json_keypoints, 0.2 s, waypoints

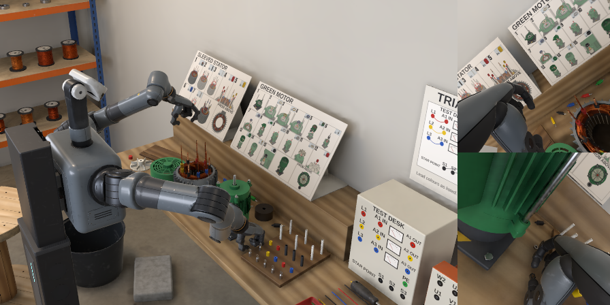R 536 -238 -1, 0 -1 -100, 100 7 0, 8, tips 17 29 108, 25 64 109, 6 44 75, -13 40 67. L 546 260 289, 0 0 -100, -99 -11 0, 28, tips 17 -16 108, 27 -78 109, 6 -44 75, -13 -40 66. Base. Camera -402 -1595 1292, 46 74 -48, 85 -53 0
{"right": {"points": [536.2, -236.9, 119.3, 521.7, -238.6, -0.7, 549.9, -236.7, -0.7], "thumb": [16.9, 29.0, 107.7], "index": [25.5, 63.8, 108.6], "middle": [5.6, 43.8, 74.8], "ring": [-13.1, 40.3, 66.5]}, "left": {"points": [546.4, 259.9, 409.4, 521.8, 257.3, 289.5, 569.9, 262.4, 289.2], "thumb": [16.9, -15.7, 107.7], "index": [26.8, -77.5, 109.4], "middle": [5.6, -43.7, 74.6], "ring": [-13.1, -40.5, 66.3]}, "base": [0.0, 0.0, 0.000]}

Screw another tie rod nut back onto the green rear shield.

{"right": {"points": [536.3, -237.0, 118.5, 524.7, -238.5, -1.5, 547.2, -237.0, -1.6], "thumb": [16.9, 32.9, 107.8], "index": [24.5, 59.8, 109.5], "middle": [5.6, 43.9, 74.3], "ring": [-13.2, 39.8, 66.7]}, "left": {"points": [546.8, 259.7, 409.2, 522.0, 257.1, 289.4, 570.3, 262.3, 289.1], "thumb": [17.0, -15.7, 107.7], "index": [26.9, -77.9, 109.3], "middle": [5.6, -43.9, 74.4], "ring": [-13.3, -40.6, 66.0]}}
